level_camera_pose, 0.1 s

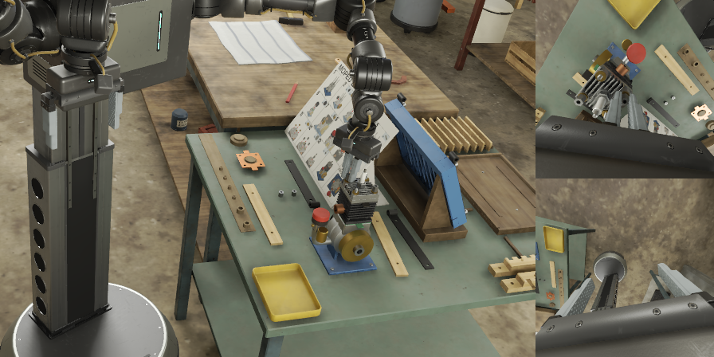R -209 695 1076, 0 100 0, -71 0 -70, 110. L 364 1039 1557, 0 100 0, -74 0 67, 12. Base. Camera 2086, 9 57 82, 99 -15 0
R448674519500600500429500430110 L591760639500600500426500567012 B500500500

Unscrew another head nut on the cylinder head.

L591760639500600500401500517000
